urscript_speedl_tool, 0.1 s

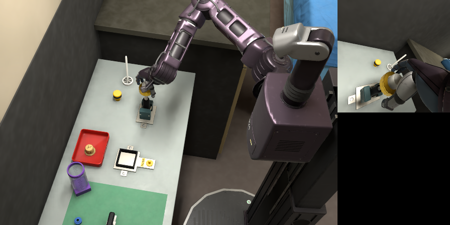R -37 1126 909, 0 100 0, -55 0 84, 67, tips 9 -2 103, 23 77 105, 5 79 106, -8 36 49, -18 35 44. Base. Camera 1294, 3 81 58, 100 -4 0

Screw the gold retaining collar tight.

speedl(in_tool([0.000, -0.002, -0.023, 0.00, 0.00, 0.00]), a=5)
rq_move(40)
set_thumb([0.007, 0.017, 0.001])
set_index([0.000, 0.000, 0.000])
set_middle([0.000, 0.000, 0.000])
set_ring([0.000, -0.002, 0.016])
set_little([0.000, 0.000, 0.000])
set_base([0.000, 0.000, 0.00])
